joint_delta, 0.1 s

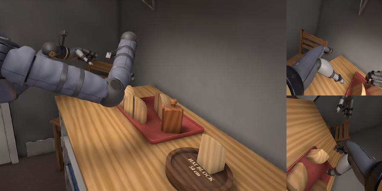R joints 63 18 -47 82 67 -75 -47, 630 -15 174, 37 -2 -93, 4 100 0, 75, tips 15 2 124, 21 92 125, 4 92 125, -12 92 121, -28 94 108. L joints 13 21 -12 134 -4 -74 91, 557 200 219, 73 -49 -48, -62 -77 -14, 96, tips 15 12 123, 21 -106 124, 4 -106 125, -13 -107 122, -28 -104 102. Torso joints 644. Base. Camera -3 -946 502, 58 73 -35, 79 -61 4

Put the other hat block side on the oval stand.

R478491489491489529473499t500500500i500500500m500500500r500500500l500500500 B500500500
